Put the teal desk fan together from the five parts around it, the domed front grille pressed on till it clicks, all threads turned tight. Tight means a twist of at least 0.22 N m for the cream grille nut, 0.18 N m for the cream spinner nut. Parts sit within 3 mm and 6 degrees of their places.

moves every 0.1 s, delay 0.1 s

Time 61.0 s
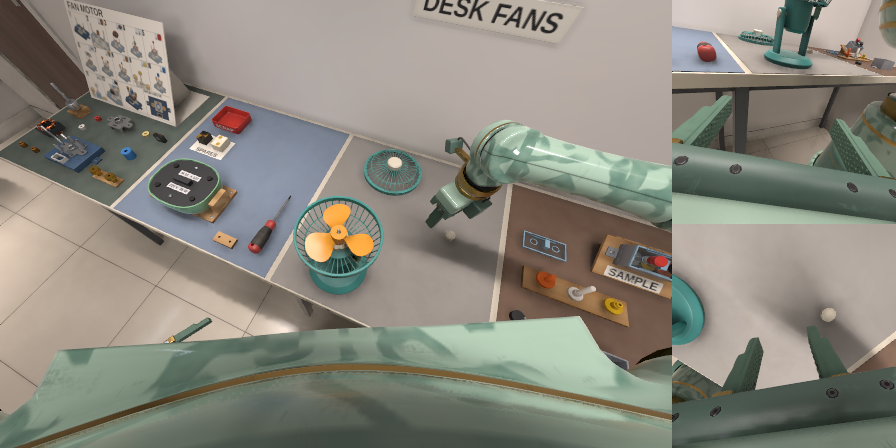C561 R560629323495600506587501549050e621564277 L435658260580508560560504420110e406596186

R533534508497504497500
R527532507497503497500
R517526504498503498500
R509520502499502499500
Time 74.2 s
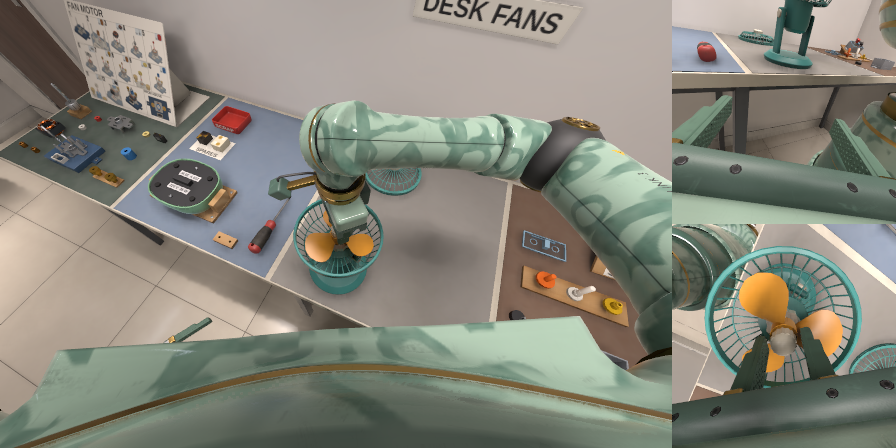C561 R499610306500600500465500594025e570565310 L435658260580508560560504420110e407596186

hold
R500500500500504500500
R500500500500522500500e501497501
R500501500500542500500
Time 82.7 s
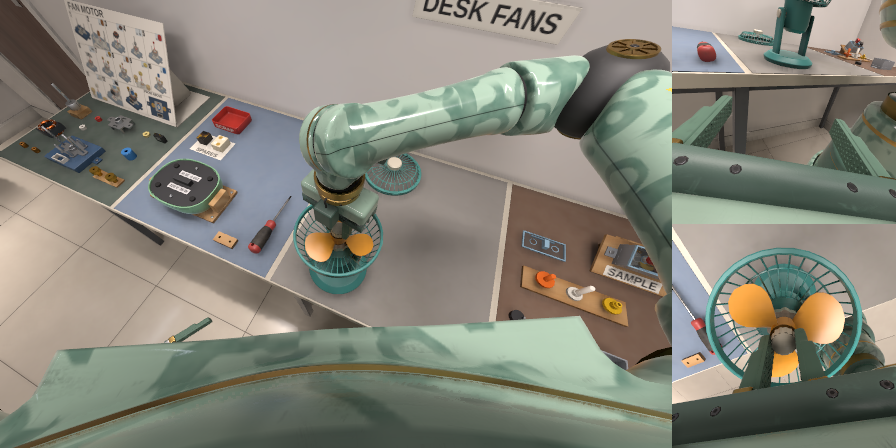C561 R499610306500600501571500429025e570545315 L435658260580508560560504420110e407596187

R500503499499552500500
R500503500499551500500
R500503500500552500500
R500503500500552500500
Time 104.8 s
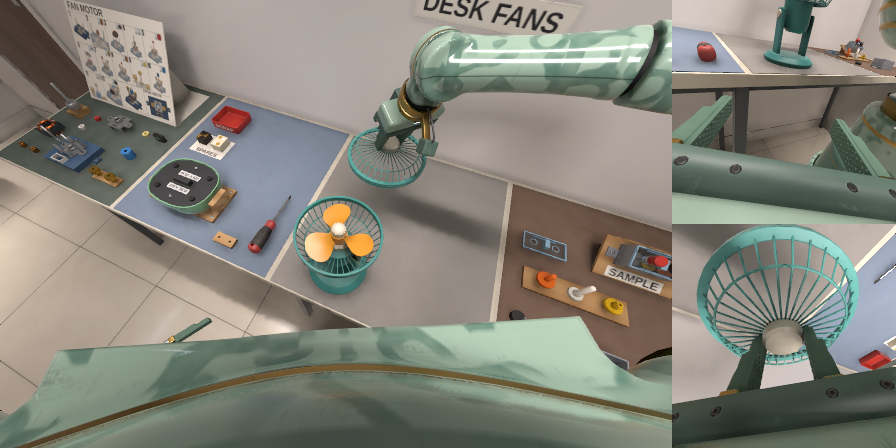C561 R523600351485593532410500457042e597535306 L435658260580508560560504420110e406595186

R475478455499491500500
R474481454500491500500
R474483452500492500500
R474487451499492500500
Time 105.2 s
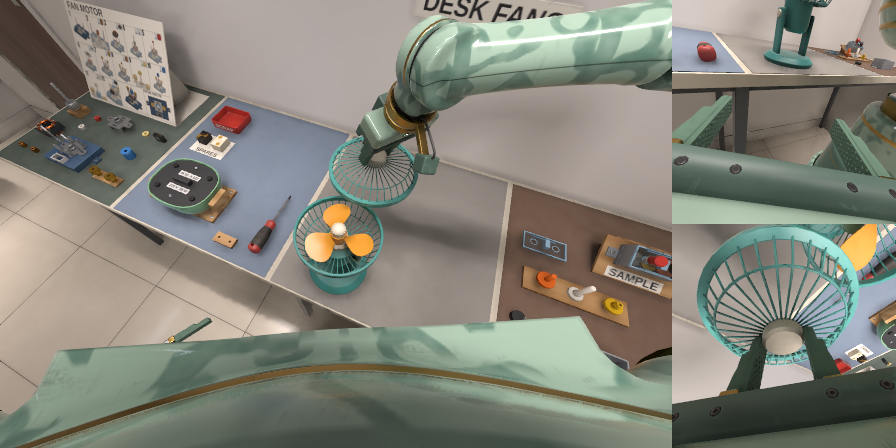C561 R513593333481594530415500447042e593528307 L435658260580508560560504420110e406595186

R473491452499491500500
R474496454499492500500
R477502459500493500500
R484509471500494500500
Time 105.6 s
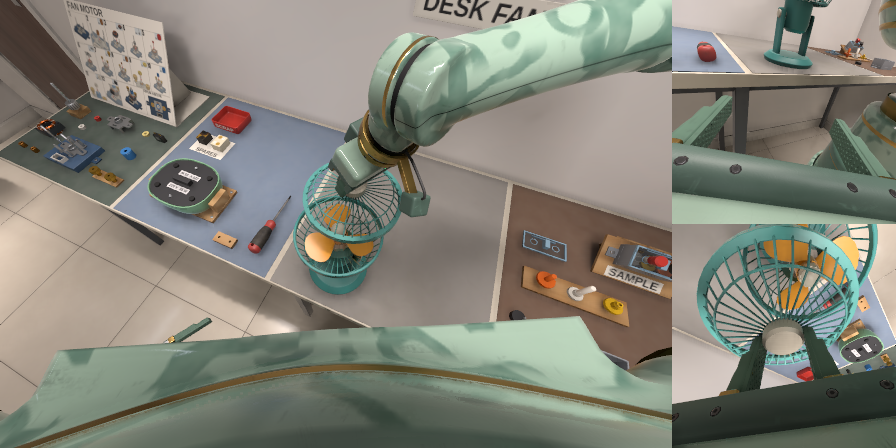C561 R501590311478594527423500437042e582523311 L435658260580508560560504420110e407595186

R491513483
R496509492
R499503498500499500500
hold
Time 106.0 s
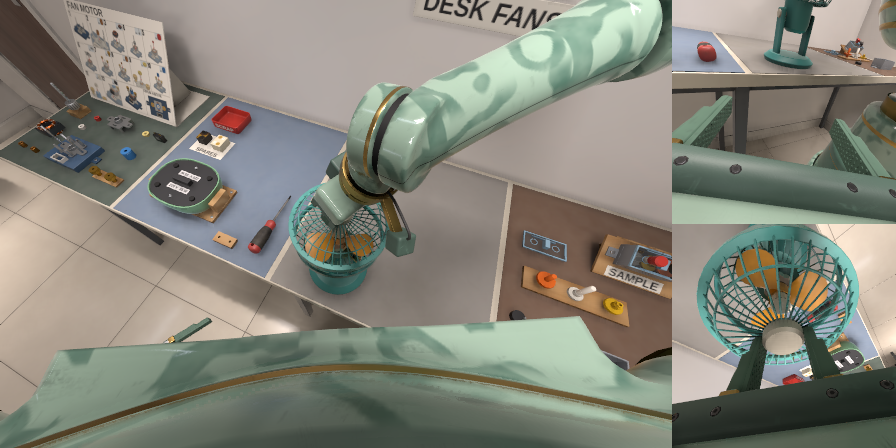C561 R498594306477594526424500435042e578525312 L435658260580508560560504420110e406595186

hold
R500506500
R500513500500500501500
R499514500
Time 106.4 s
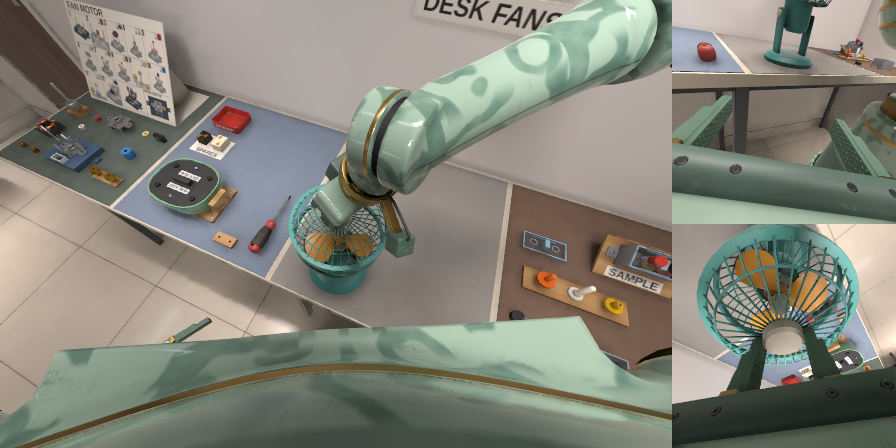C561 R498596306477594526425500434042e578527313 L435658260580508560560504420110e406595186

R500513500
R500510499
R500508499
R500506500
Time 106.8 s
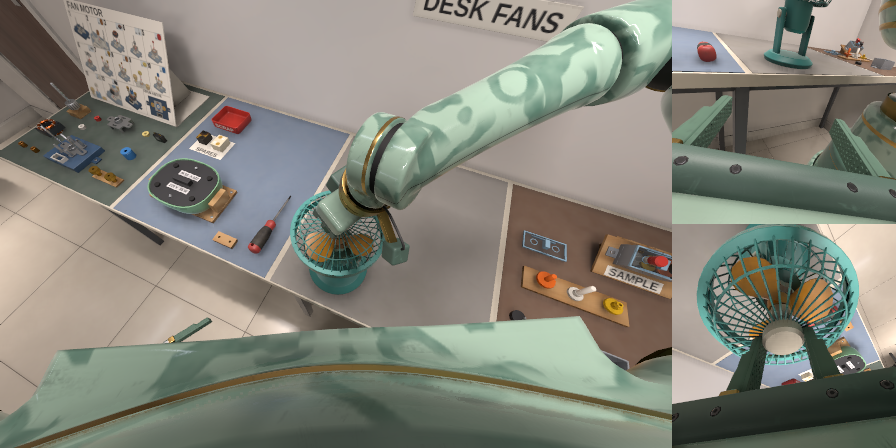C561 R498601306476594526425499434042e578531313 L435658260580508560560504420110e406595186

R500506500
R500506500
R500507500
hold
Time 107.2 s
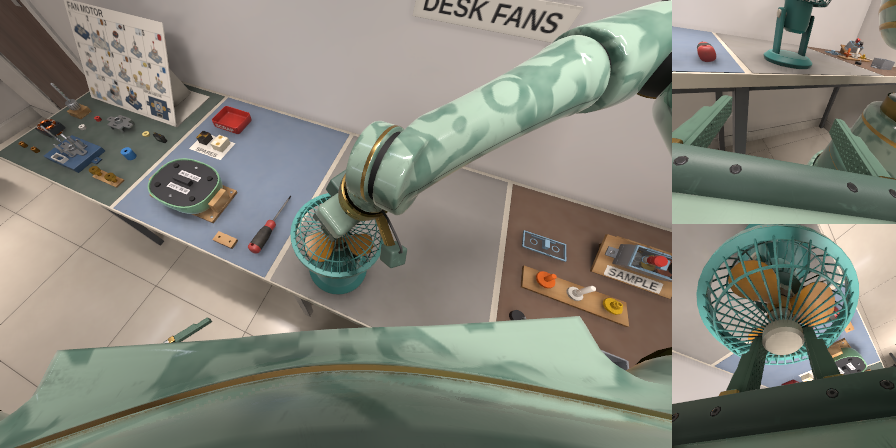C561 R498603307476593526425499434042e578533314 L435658260580508560560504420110e406596187

hold
R500510500
R500512500
R500515500
R500516500
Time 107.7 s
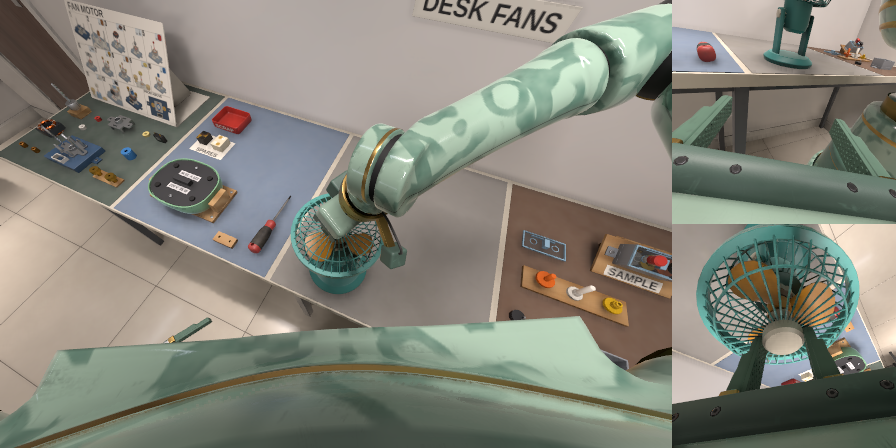C561 R498603307475593527425500434042e578533314 L435658260580508560560504420110e406596187

hold
R500517500
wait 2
R500512500
R500507500
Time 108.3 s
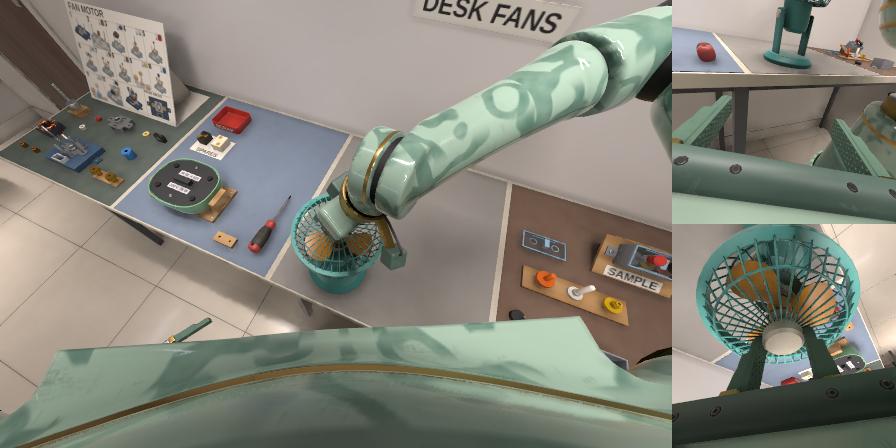C561 R498603307475593528425500434042e578533314 L435658260580508560560504420110e406596187

R500502500
R500498500
R500497500
R500496500499501500500
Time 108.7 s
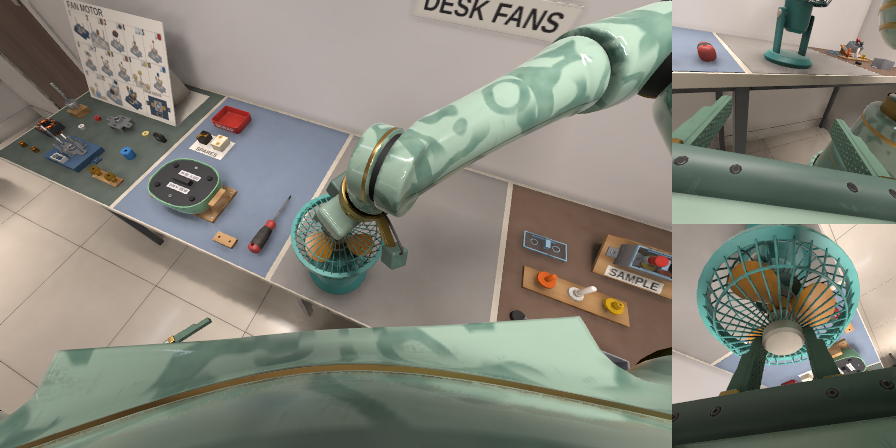C561 R498603306476594526425500434042e578532313 L435657260580508560560503420110e406595186

hold
hold
R500498499
R501499500500500500518
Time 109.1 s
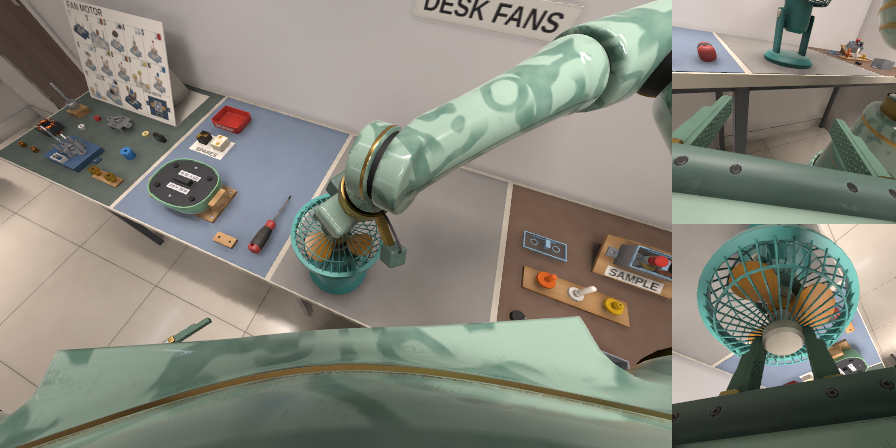C561 R498603306477594526425499434047e577532313 L435657260580508560560504420110e406595186

hold
hold
hold
hold
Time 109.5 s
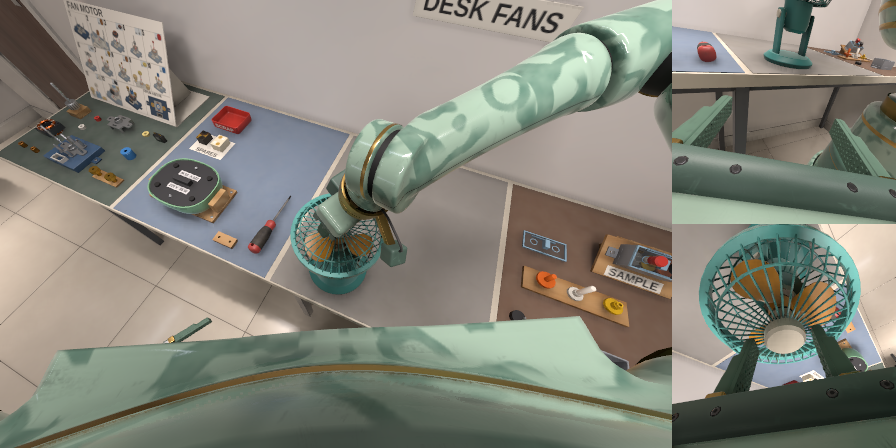C561 R499603307477594526425499434060e578532313 L435658260580508560560504420110e406595186

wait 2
R502488504500501500500
R506477509500503500500
R517473516500505500500
R529473521500506500500
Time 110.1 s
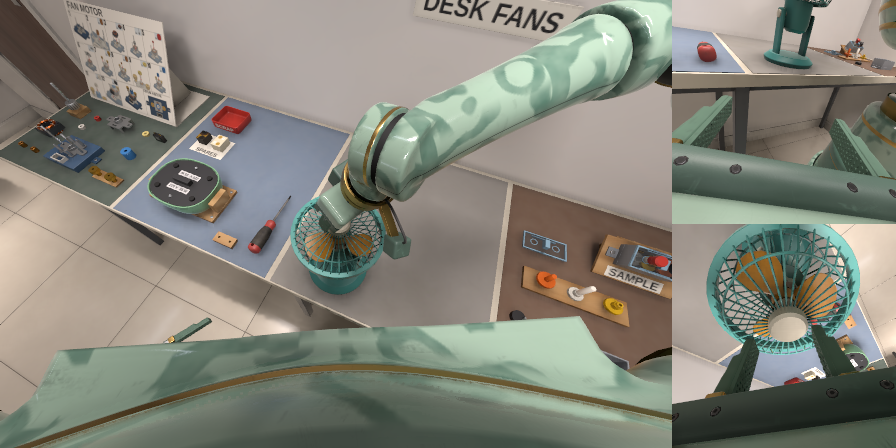C561 R501596309478594526423499437060e583526311 L435658260580508560560504420110e407595186

R539479521500507500500
R544487519500508500500
R543493515500507500500
R539497510500506500500
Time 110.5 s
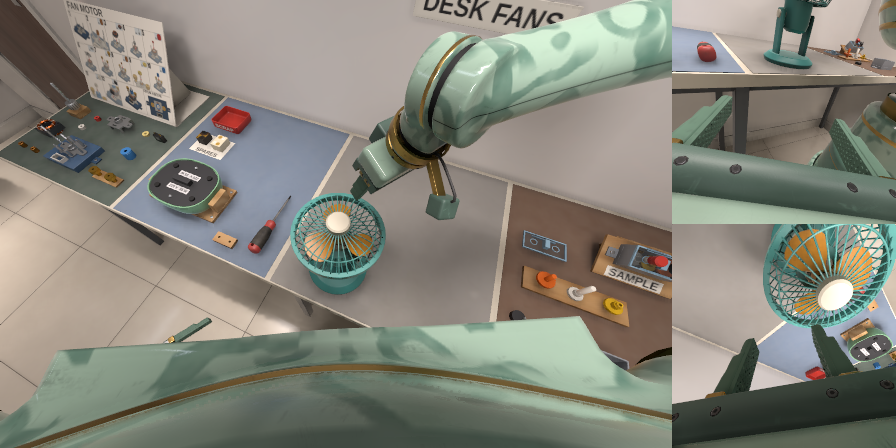C561 R518588318480594529416499446060e602524301 L435658260580508560560504420110e406595186

R531499506500505499500
R522500504
R511501503
R504501501
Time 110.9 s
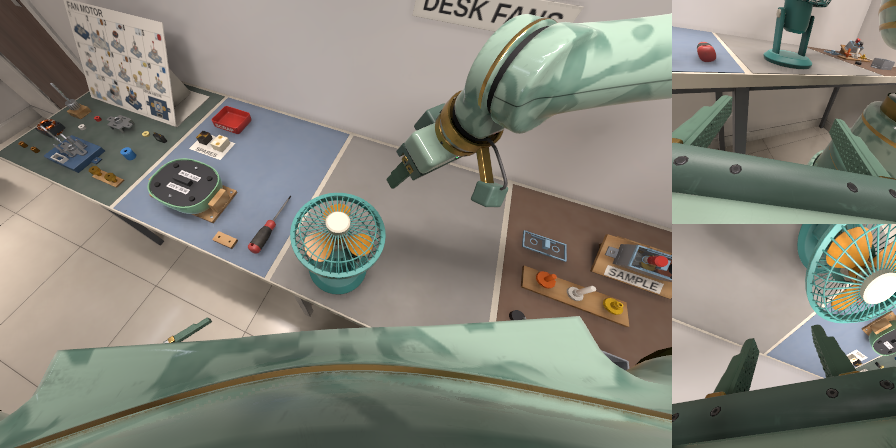C561 R530588321482594530413499450060e611525294 L435658260580508560560504420110e406595186

R501500500500501500500
hold
hold
hold
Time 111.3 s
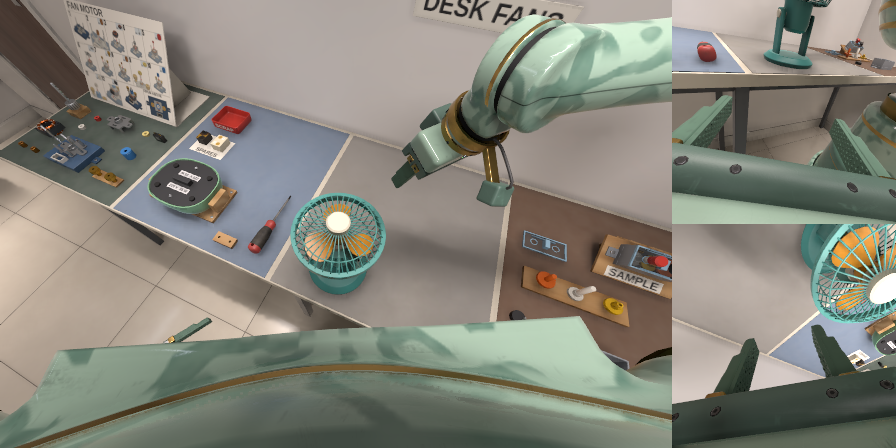C561 R531588321482594530413499451060e611525294 L435658260580508560560504420110e406595186

hold
hold
hold
hold
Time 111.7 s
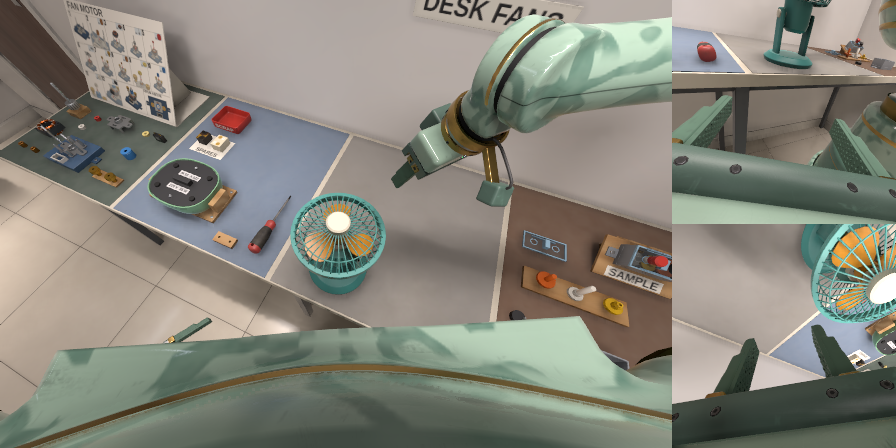C561 R531588321482594530413499451060e611525294 L435658260580508560560504420110e406595186

hold
hold
hold
hold
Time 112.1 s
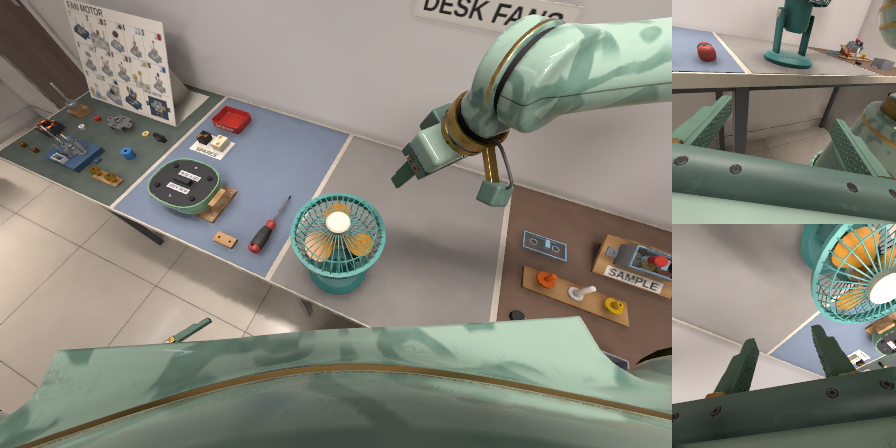C561 R531588321482594530413499451060e611525294 L435658260580508560560504420110e406595186

done
